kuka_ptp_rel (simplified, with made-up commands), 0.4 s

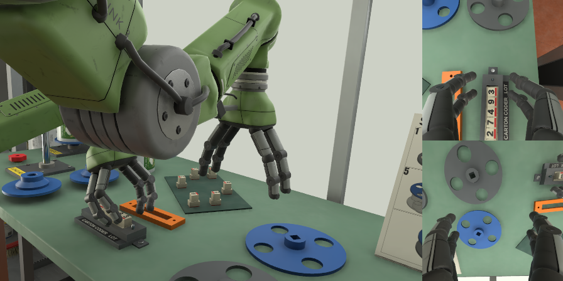R joints -14 -51 90 77 112 157 36, 366 -127 153, 0 0 -100, 0 100 0, 126, tips 18 -74 147, 18 74 147, -18 74 147, -18 -74 147. L joints -5 -32 12 131 160 132 145, 271 64 56, 2 -47 -88, -100 -1 -2, 58, tips 18 37 147, 18 -37 147, -18 -37 147, -18 37 146. Torso joints 731. Base. Camera -105 -446 335, 75 63 -21, 65 -76 5

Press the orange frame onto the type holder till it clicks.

R: PTP_REL {A1 0.02, A2 0.08, A3 0.00, A4 -0.10, A5 0.01, A6 0.00, A7 -0.02}
L: PTP_REL {A1 -4.63, A2 3.33, A3 8.70, A4 -4.27, A5 -19.67, A6 15.16, A7 -5.35}
L: GRIP(57.7)
